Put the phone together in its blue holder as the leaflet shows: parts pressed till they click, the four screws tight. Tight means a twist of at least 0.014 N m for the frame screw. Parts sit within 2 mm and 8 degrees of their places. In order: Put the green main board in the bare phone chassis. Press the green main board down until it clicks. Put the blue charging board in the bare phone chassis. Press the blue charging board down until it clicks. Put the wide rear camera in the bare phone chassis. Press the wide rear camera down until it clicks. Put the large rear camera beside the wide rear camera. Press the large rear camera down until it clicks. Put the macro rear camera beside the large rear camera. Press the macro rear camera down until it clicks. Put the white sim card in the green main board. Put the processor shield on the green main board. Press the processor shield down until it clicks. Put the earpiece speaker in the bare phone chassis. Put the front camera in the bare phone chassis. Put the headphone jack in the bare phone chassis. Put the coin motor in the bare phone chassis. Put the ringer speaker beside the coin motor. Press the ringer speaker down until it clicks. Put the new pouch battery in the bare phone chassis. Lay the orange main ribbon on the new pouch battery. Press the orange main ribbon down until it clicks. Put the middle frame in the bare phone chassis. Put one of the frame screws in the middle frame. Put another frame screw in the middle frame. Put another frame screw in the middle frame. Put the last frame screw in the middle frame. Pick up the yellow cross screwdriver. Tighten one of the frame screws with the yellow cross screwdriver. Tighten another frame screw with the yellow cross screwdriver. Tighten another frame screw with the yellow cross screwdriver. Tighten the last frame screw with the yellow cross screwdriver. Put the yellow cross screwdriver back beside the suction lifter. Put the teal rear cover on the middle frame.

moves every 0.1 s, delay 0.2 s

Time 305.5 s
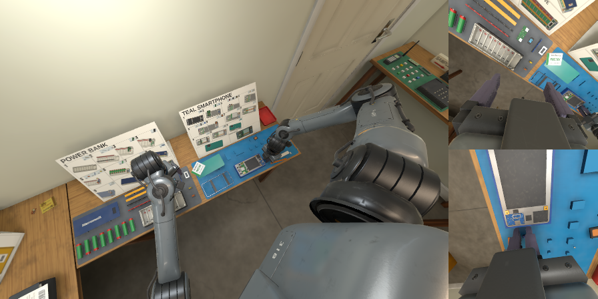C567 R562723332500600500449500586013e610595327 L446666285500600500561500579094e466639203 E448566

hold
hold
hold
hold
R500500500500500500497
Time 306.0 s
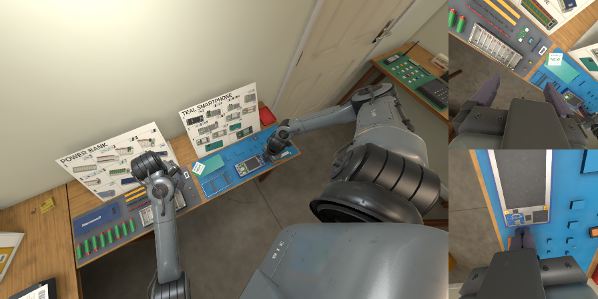C566 R561723332500600500449500586007e610595327 L446666285500600500561500579094e466639203 E448566

R500500500500500500506
hold
hold
hold
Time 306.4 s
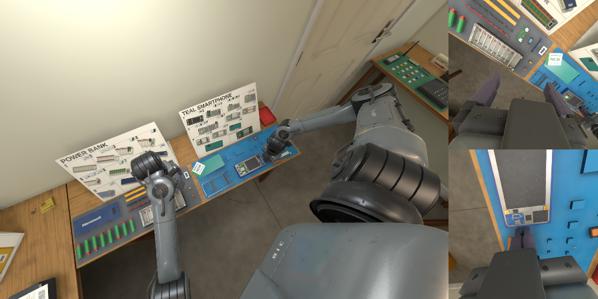C566 R562723332500600500449500586007e610595327 L446666285500600500561500579094e466639203 E448566

hold
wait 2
R499491500
R495481498
R482475494500501500500
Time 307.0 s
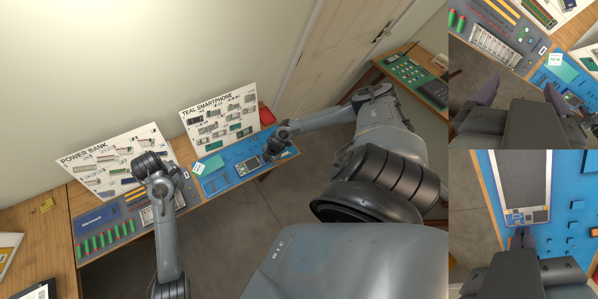C566 R561723332500600500449500586007e610594327 L446666285500600500561500579094e466639203 E448566

R467475489
R457481486500502499500
R451488483
R448494482499502500500
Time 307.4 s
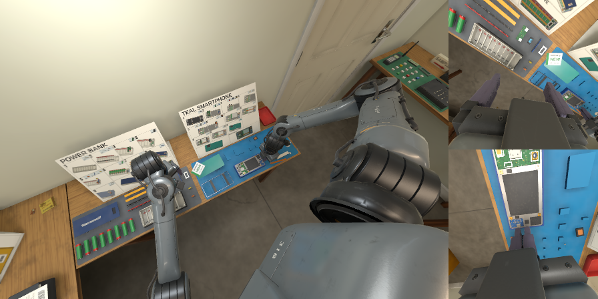C566 R551712329500600500450499586007e608595329 L446666285500600500561500579094e466639203 E448566

R448498482500502500500
R450502483500502500500
R455506485
R469511489500501500500
